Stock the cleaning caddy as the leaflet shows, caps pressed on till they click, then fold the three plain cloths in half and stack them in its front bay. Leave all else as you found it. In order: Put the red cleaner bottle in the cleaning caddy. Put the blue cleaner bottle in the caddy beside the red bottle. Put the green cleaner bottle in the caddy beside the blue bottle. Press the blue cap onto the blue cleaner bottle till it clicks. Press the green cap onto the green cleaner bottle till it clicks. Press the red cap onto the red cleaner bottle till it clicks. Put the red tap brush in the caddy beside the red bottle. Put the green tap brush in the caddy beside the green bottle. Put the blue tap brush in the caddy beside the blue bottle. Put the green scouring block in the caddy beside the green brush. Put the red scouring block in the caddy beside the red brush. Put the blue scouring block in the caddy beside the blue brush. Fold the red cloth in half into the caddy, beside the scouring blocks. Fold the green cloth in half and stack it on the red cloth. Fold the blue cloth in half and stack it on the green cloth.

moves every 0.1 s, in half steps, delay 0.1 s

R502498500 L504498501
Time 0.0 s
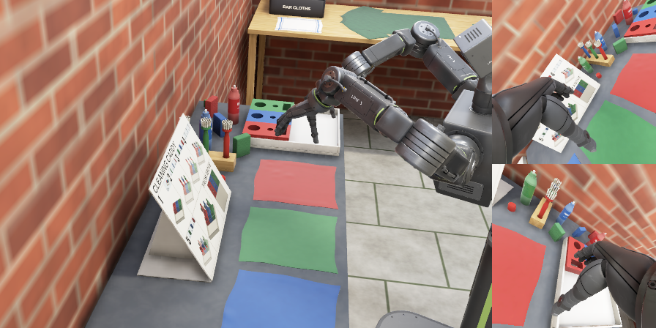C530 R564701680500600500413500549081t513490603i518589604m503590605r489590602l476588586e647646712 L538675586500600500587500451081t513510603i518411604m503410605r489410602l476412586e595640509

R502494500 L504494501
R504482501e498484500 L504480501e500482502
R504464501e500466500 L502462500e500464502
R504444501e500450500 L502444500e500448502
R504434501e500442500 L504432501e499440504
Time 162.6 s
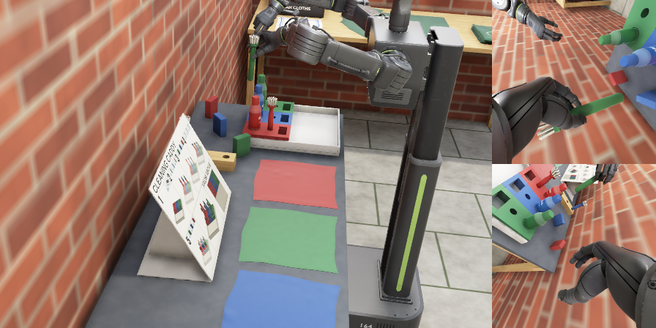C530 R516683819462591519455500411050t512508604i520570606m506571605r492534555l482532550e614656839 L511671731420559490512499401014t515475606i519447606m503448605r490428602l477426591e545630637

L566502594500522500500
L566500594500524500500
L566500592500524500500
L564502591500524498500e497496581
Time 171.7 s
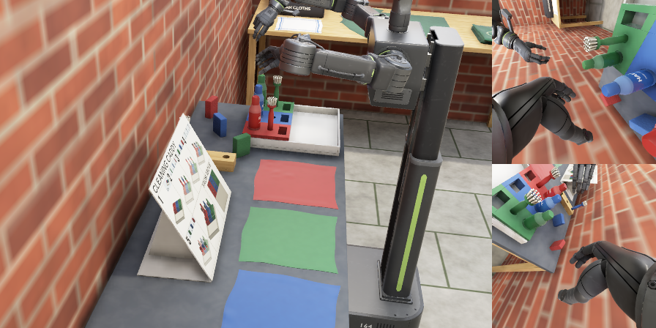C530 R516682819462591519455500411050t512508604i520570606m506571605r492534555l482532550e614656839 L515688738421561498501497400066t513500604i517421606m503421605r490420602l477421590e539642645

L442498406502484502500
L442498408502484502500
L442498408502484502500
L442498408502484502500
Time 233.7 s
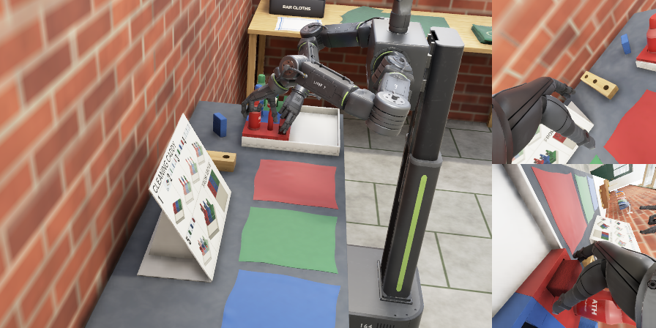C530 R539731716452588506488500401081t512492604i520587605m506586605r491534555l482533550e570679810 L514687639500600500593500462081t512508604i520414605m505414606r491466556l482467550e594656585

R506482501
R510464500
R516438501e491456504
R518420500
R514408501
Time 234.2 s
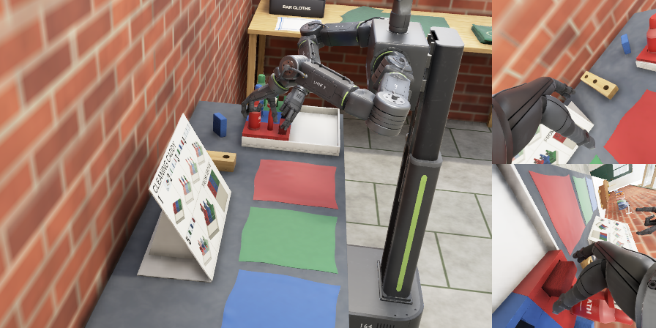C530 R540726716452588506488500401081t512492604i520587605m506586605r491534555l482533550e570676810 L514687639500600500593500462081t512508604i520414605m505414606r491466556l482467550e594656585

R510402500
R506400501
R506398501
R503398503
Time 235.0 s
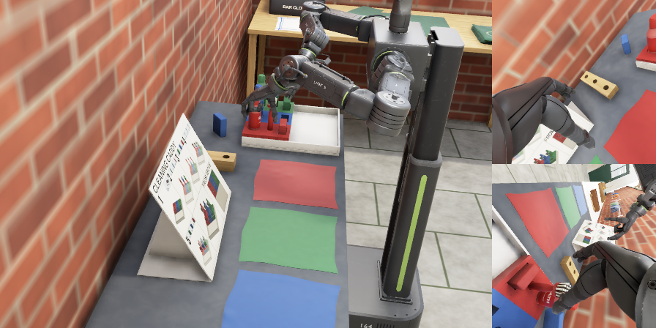C530 R542696716452588506488500401081t512492604i520587605m506586605r491534555l482533550e568656811 L514687639500600500593500462081t512508604i520414605m505414606r491466556l482467550e594656585

R445460517498480500500
R434478521498476502500
R426488523498474502500
R421494524500474502500
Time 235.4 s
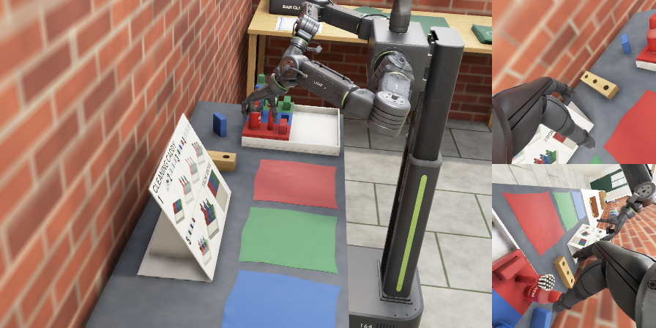C530 R534689718452588501498500400081t512492604i520587605m506586605r491534555l482533550e570651813 L514687639500600500593500462081t512508604i520414605m505414606r491466556l482467550e594656585

R419498524500472502500
R419498524500472502500
R419500524499472504500
R419498524497472503500
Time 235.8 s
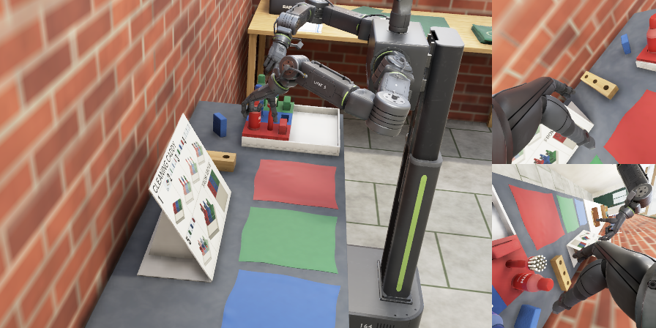C530 R521688721452588494513500401081t512492604i520587605m506586605r491534555l482533550e570653813 L514687639500600500593500462081t512508604i520414605m505414606r491466556l482467550e594656585

R419500524497472503500
R419500524500472502500
R419500524500474502500e468518456
R419500524500474502500e466512450
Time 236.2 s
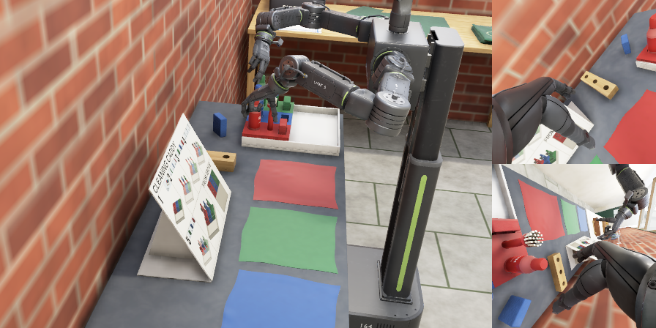C530 R508688724453587486527499404081t512492604i520587605m506586605r491534555l482533550e566658809 L514687639500600500593500462081t512508604i520414605m505414606r491466556l482467550e594656585

R422500522500474502500
R426506521499472504500
R432514520499474504500
R439530520499478504500
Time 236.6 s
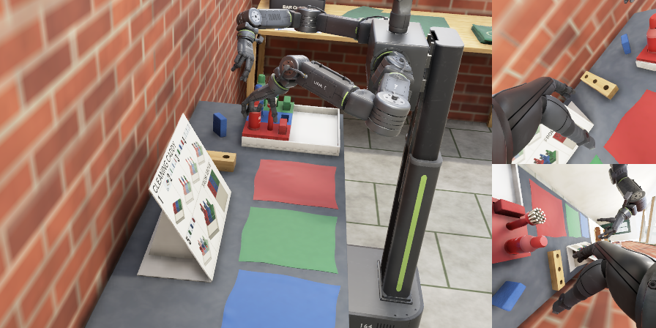C530 R495688727456587479541499409081t512492604i520587605m506586605r491534555l482533550e561660801 L514687639500600500593500462081t512508604i520414605m505414606r491466556l482467550e594657585

R445544517502482502500
R459564512
R472580508
R482592506
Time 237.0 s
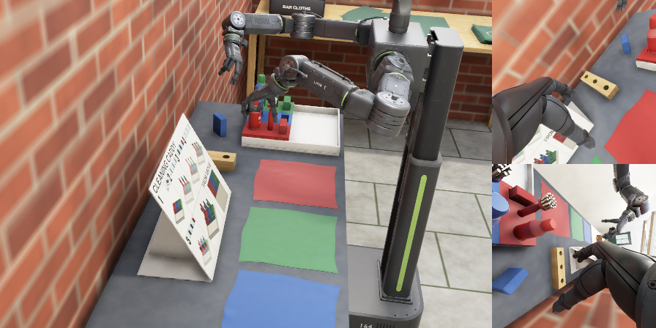C530 R485695729458587474551499414081t512492604i520587605m506586605r491534555l482533550e556663790 L514687639500600500593500462081t512508604i520414605m505414606r491466556l482467550e594657585

R491596506e499542477 L503498503
R495594503e499538477
R495584503
R498568502
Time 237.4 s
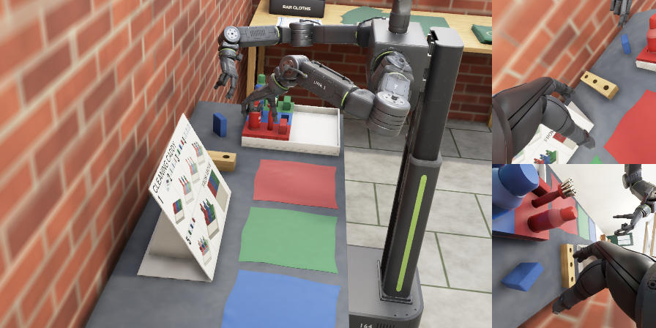C530 R483709730458587474552500415081t512492604i520587605m506586605r491534555l482533550e556670786 L514687639500600500593500462081t512508604i520414605m505414606r491466556l482467550e594656585

R500552502
R502530502
hold
R504504501
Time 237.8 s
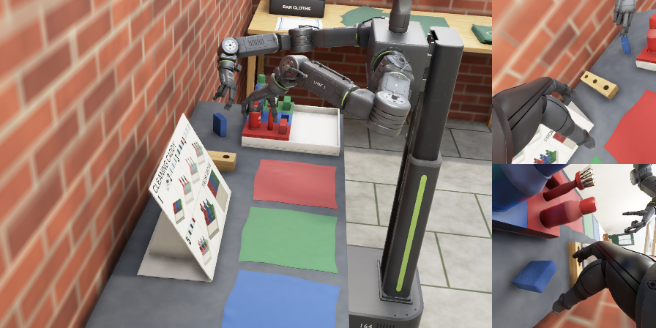C530 R482719730458587474552500414081t512492604i520587605m506586605r491534555l482533550e556674784 L514687639500600500593500462081t512508604i520414605m505414606r491466556l482467550e594656585

hold
hold
hold
R503504503
R503510503
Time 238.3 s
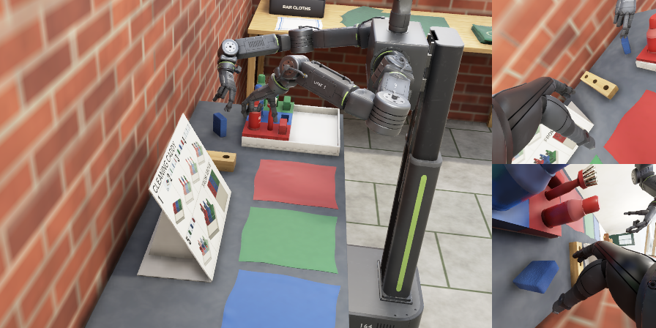C530 R482720730457587474552500414081t512492604i520587605m506586605r491534555l482533550e556674784 L514687639500600500593500462081t512508604i520414605m505414606r491466556l482467550e594656585

R503520503
R503528503
R503534503
R503536503
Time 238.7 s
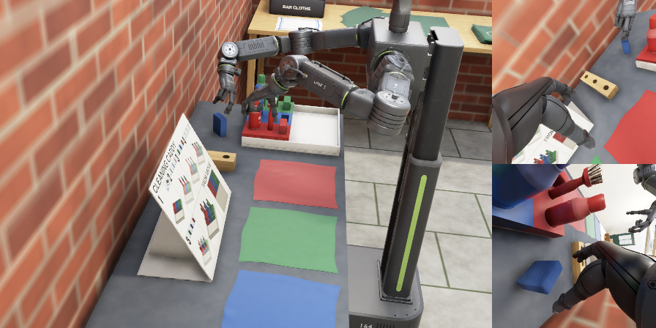C530 R482723730458587474552500414081t512492604i520587605m506586605r491534555l482533550e556675783 L514687639500600500593500462081t512508604i520414605m505414606r491466556l482467550e594656585

R505534503498502502500
R505534503
R505532503
R503530503
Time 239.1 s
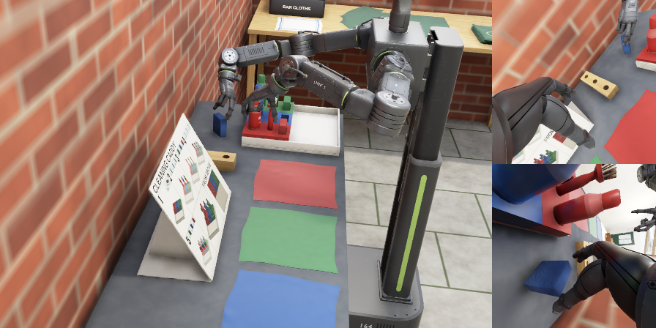C530 R482729730457586474551499414081t512492604i520587605m506586605r491534555l482533550e556678782 L514687639500600500593500462081t512508604i520414605m505414606r491466556l482467550e594656585

R504524501
R504518501
hold
hold
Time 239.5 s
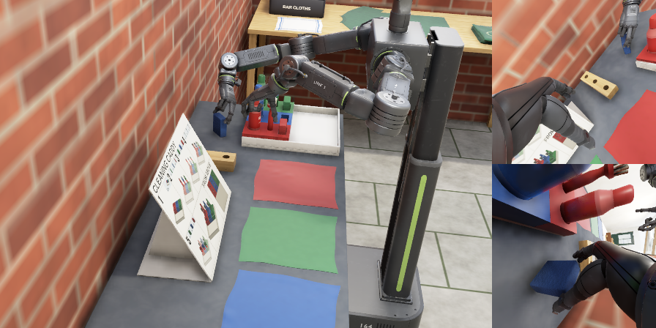C530 R482733730457586474551499414081t512492604i520587605m506586605r491534555l482533550e557681780 L514687639500600500593500462081t512508604i520414605m505414606r491466556l482467550e594656585

R503500503
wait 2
Rt500504500i500498500m499497500
Rt500506500i500496500m499495500
Rt500506500i500496500m500495500
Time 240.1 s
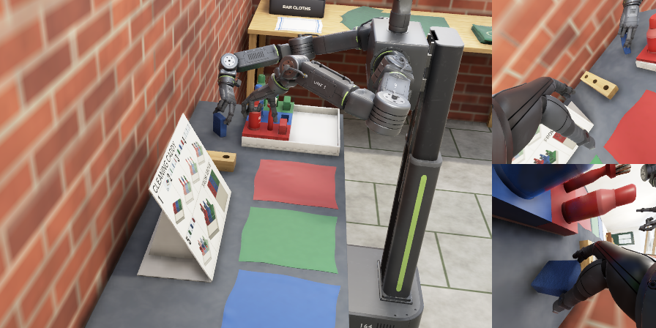C530 R482733730457586474551499414079t513494604i520585605m505585605r491534555l482533550e557681780 L514687639500600500593500462081t512508604i520414605m505414606r491466556l482467550e594656585

Rt500505500i500495500m500495500
Rt500506500i500495500m500495500
Rt500506500i500495500m500495500
Rt500506500i500495500m500495500
Rt500506500i500495500m500495500
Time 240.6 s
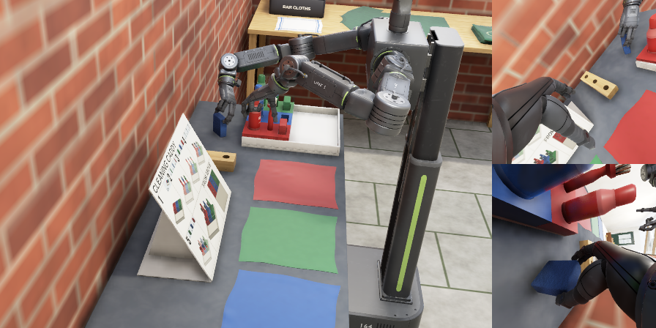C530 R482733730457586474551499414062t513503604i520578605m505577605r491534555l482533550e557681780 L514687639500600500593500462081t512508604i520414605m505414606r491466556l482467550e594656585

Rt500501500i500495500m500495500
Rt500504500i500499500m500499500
Rt500511500i500497500m500497500r500500499l500500499
Rt501518500i500495501m500495500r500500497l501500498
Rt501518499i500493500m500493499
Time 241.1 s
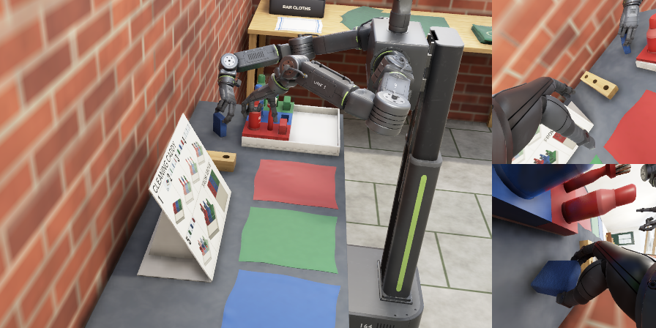C530 R482733730457586474551499414059t513504604i520575605m505575605r491534555l482533550e557681780 L514687639500600500593500462081t512508604i520414605m505414606r491466556l482467550e594656585

Ri499491500m500491499l501501498
Rr500500498l501500498
Rr500500498
Rr500500498l500500498
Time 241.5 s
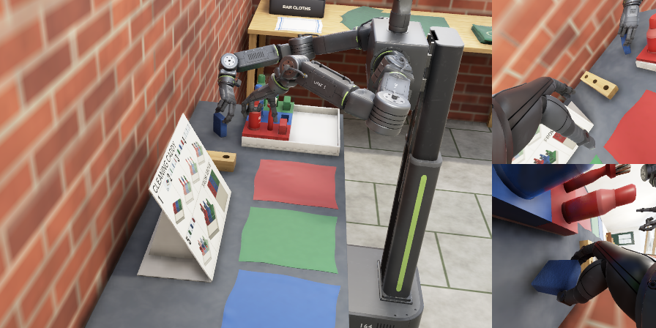C530 R482733730457586474551499414057t513506604i520575605m505575605r492534552l483533547e557681780 L514687639500600500593500462081t512508604i520414605m505414606r491466556l482467550e594656585

hold
Rr500500498l500500498
R504496501
R504482501
R504462501i500492500r500501498l500501499
R502438502
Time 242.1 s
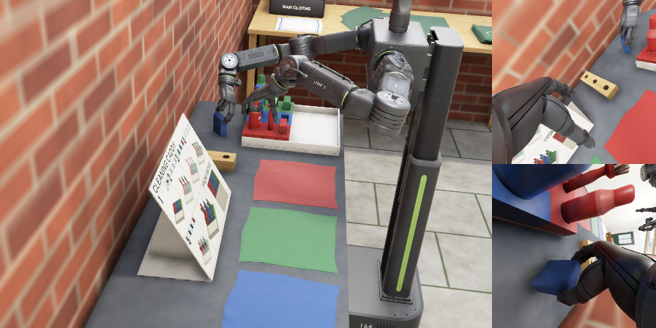C530 R482732730457586474551499414057t513506604i520575605m505575605r492533549l482533544e557681780 L514687639500600500593500462081t512508604i520414605m505414606r491466556l482467550e594656585

R502418502e493458521
R502406502
R502400502
R503398503500500500500
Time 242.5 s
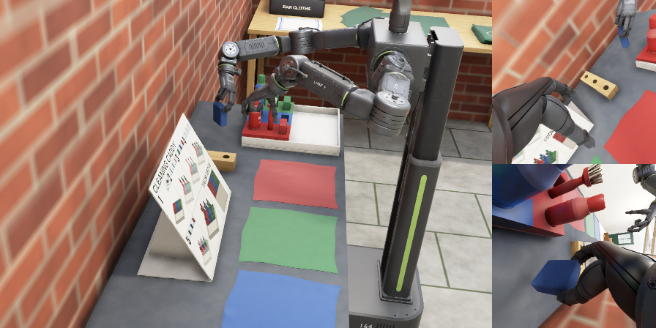C530 R482720731457586474551500414057t513506604i520575605m505575605r492534548l482534544e556676784 L514687639500600500593500462081t512508604i520414605m505414606r491466556l482467550e594656585

R505398505
R507402506500506500500
R509408506500512500500
R510414508500518500500e506456532
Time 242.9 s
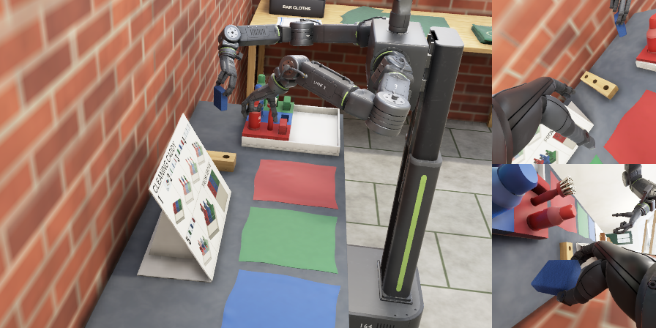C530 R482704731456586475550500413057t513506604i520575605m505575605r492534548l482534544e556668787 L514687639500600500593500462081t512508604i520414605m505414606r491466556l482467550e594656585

R514418511500522500500e509456537
R516420514500524500500e514456540
R516420514500526500500e514458538
R516424514500524500500e516462532
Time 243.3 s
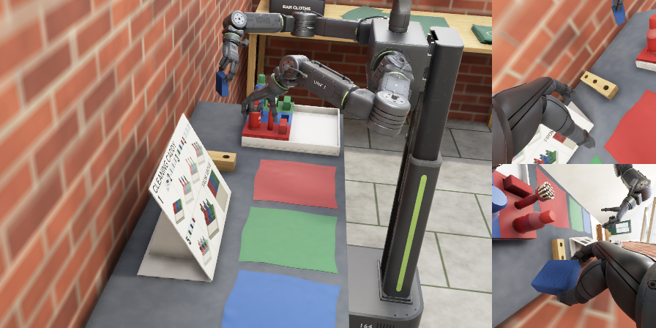C530 R483692733454586481539500408057t513506604i520575605m505575605r492534548l482534544e558662794 L514687639500600500593500462081t512508604i520414605m505414606r491466556l482467550e594656585

R514432511500522500500e513462525
R512444511500518500500
R510458508500514500500
R509474508
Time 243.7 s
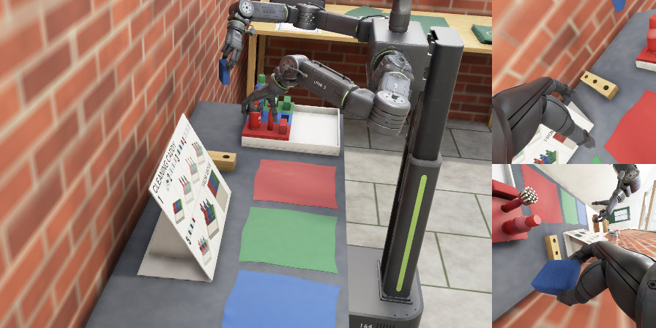C530 R485681734452586487528501404057t513506604i520575605m505575605r492534548l482534544e560655799 L514687639500600500593500462081t512508604i520414605m505414606r491466556l482467550e594656585

hold
R503494503
hold
hold
B496500500
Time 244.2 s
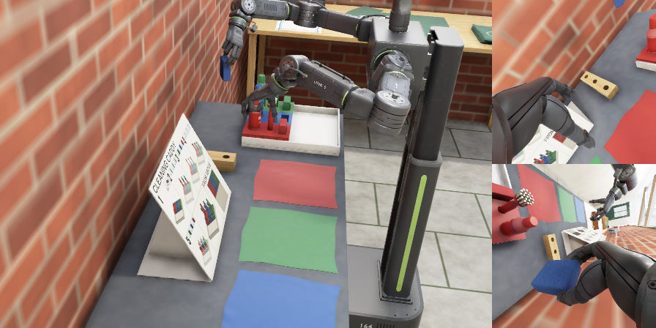C530 R485679735451587488525501403057t513506604i520575605m505575605r492534548l482534544e561654800 L514687639500600500593500462081t512508604i520414605m505414606r491466556l482467550e594656585

B484500502
B468499503
B455499504
R518490500 B448499505
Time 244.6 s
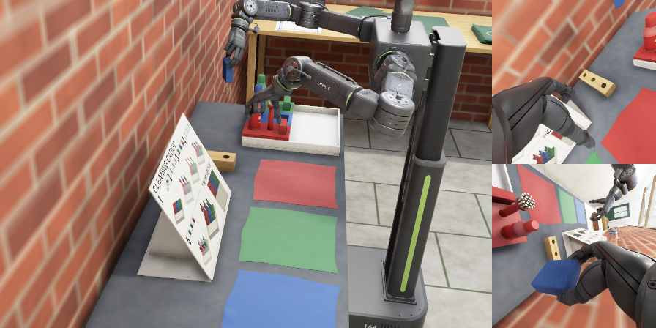C530 R490680734452587488526500403057t513506604i520575605m505575605r492534548l482534544e567653799 L519688638501600500593499463081t512508604i520414605m505414606r491466556l482467550e602656584

B448499505
B455499504
B468500503
B485500502
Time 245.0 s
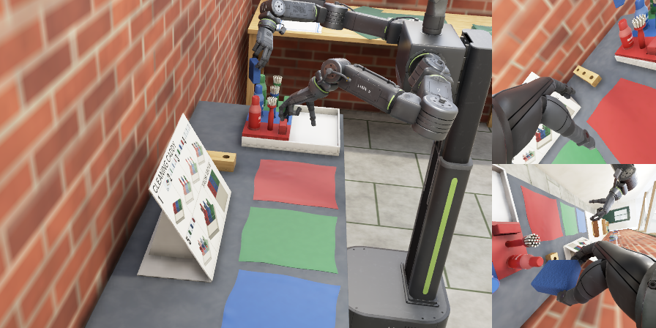C530 R514678729451586487527501404057t513506604i520575605m505575605r492534548l482534544e586654795 L544687634500600500593501464081t512508604i520414605m505414606r491466556l482467550e624656581

hold
hold
hold
hold
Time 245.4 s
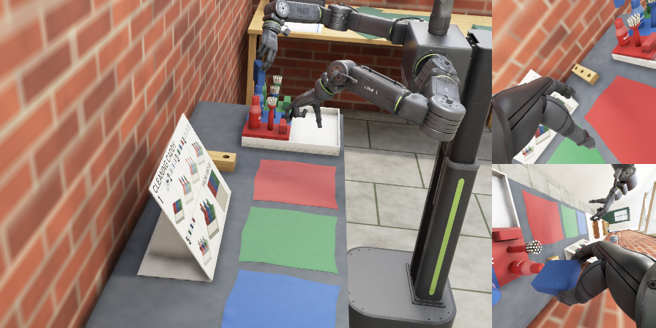C530 R515680728452587487527501404057t513506604i520575605m505575605r492534548l482534544e589654794 L546688633500600500593500464081t512508604i520414605m505414606r491466556l482467550e627656580

hold
hold
hold
hold
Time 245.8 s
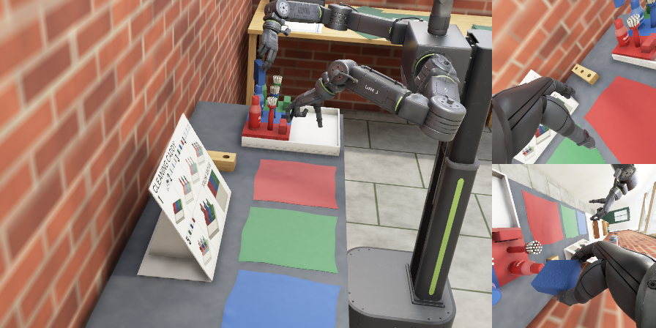C530 R516679728451586487527501404057t513506604i520575605m505575605r492534548l482534544e589654795 L547687633500600500593500464081t512508604i520414605m505414606r491466556l482467550e628656580

R515500507500504500500
R532500513500510500500
R555500522500518502500 L506496501
R568502529498522500500
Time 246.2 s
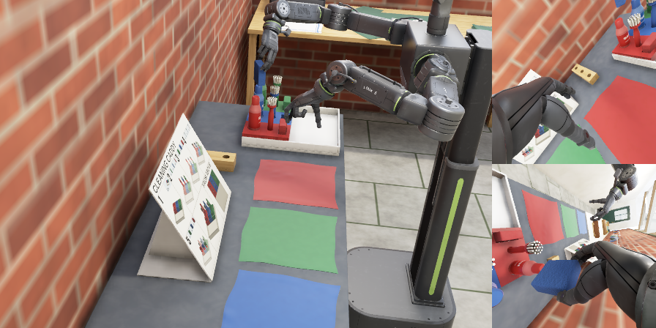C530 R517679729451587488526501403057t513506604i520575605m505575605r492534548l482534544e590654796 L546688633500600500593500464081t512508604i520414605m505414606r491466556l482467550e628656580

R577504533498526500500
R579504533498528500500
R581504532498528500500e558486565
R581506532498528500500e560482562
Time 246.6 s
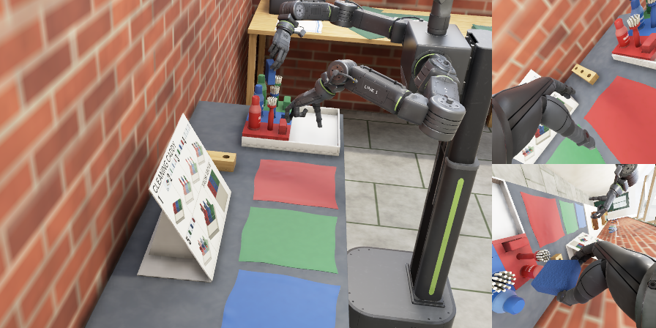C530 R527680733450586494512501401057t513506604i520575605m505575605r492534548l482534544e598653808 L547687633500600500593500464081t512508604i520414605m505414606r491466556l482467550e628656580

R578508529496528499500
R572516528496526499500
R562530525498522500500
R552546523498518498500
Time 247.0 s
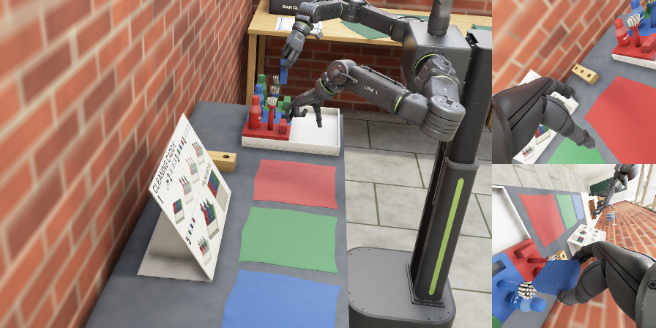C530 R539681738449586501497499400057t513506604i520575605m505575605r492534548l482534544e607651817 L547687633500600500593500464081t512508604i520414605m505414606r491466556l482467550e628656580

R537564518
R524578513500506498500
R512588511
R505592507
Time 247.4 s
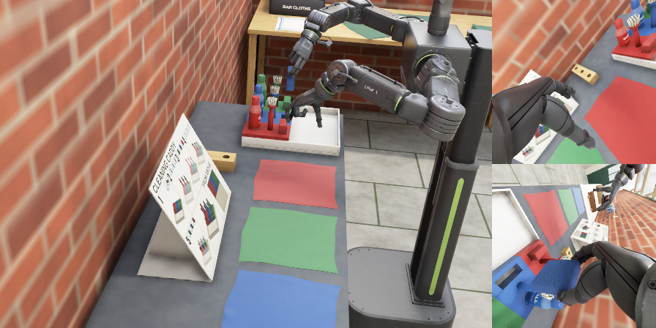C530 R545690741450586504489499401057t513506604i520575605m505575605r492534548l482534544e613654822 L547687633500600500593500464081t512508604i520414605m505414606r491466556l482467550e628656580

R499594506
R493592505e497536497
R489586504e491534492
R487578503e488526489
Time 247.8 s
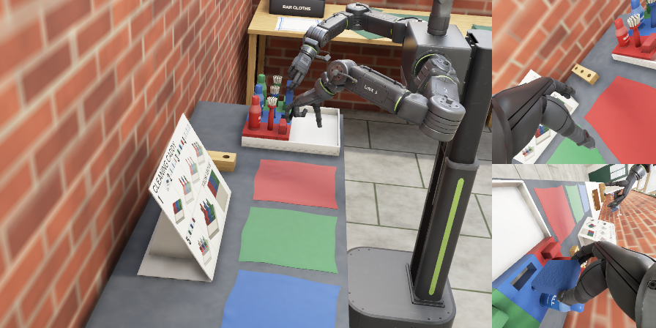C530 R545705742450586505489499401057t513506604i520575605m506575605r492534548l482534544e613661822 L547687633500600500593500464081t512508604i520414605m505414606r491466556l482467550e628656580

R489562504e490528490
R491546502e491518492
R495528503
hold
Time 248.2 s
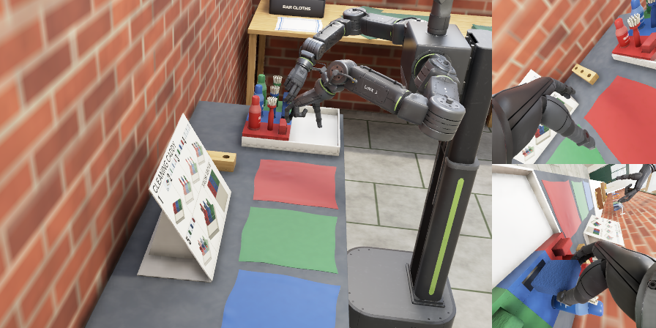C530 R543716743450586505489499401057t513506604i520575605m506575605r492534548l482534544e612665821 L547687633500600500593500464081t512508604i520414605m505414606r491466556l482467550e628656580

hold
hold
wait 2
R504502499500500502500
R505506497499502504500
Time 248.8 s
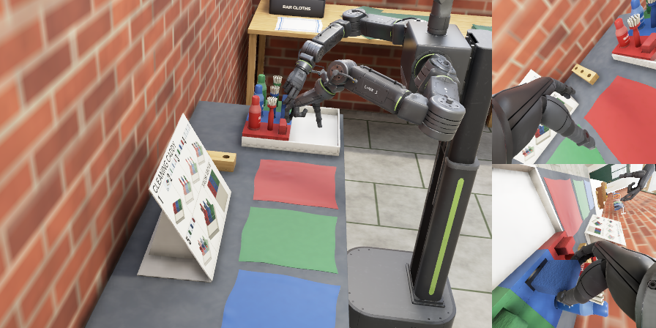C530 R542718743450586505489499401057t513506604i520575605m506575605r492534548l482534544e611665820 L547687633500600500593500464081t512508604i520414605m505414606r491466556l482467550e628656580

R507510497501502504500
R504510499
R504510501
R502512500
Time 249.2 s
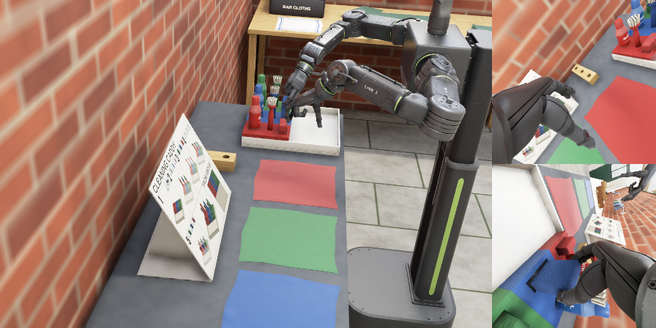C530 R543719742449586506488499401057t513506604i520575605m506575605r492534548l482534544e611666820 L547687633500600500593500464081t512508604i520414605m505414606r491466556l482467550e628656580

R502514500
R502516500
R504516501
R504514501
